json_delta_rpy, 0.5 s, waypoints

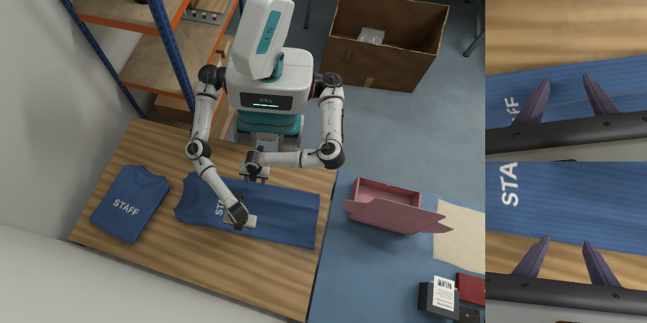R 574 -53 85, 0 0 -100, 6 100 0, 64. L 353 -24 76, 0 0 -100, 6 100 0, 64. Base. Camera 835 65 1397, -40 -11 -91, -14 99 -6

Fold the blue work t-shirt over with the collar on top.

{"right": {"position": {"x": 1.1, "y": 9.8, "z": -56.9}, "rotation": {"roll": 0.1, "pitch": -0.2, "yaw": 0.0}}, "left": {"position": {"x": -2.2, "y": -6.0, "z": -47.6}, "rotation": {"roll": -0.1, "pitch": -0.1, "yaw": 0.0}}, "base": {"forward": 0.1, "left": 0.0, "turn_left": 0.0}}
